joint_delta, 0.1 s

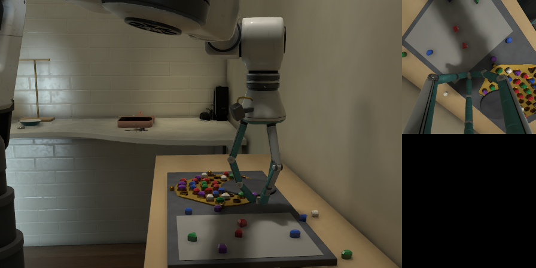R joints 84 21 -96 105 79 -83 -29, 533 31 44, 0 0 -100, -41 91 0, 11, tips 0 -12 199, 11 6 200, -10 5 199. Torso joints 336. Base. Camera 468 -741 301, -6 98 -17, 100 6 0

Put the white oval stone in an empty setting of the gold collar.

R501474514499506483624489t500503499i495497498m504498499 B500500500
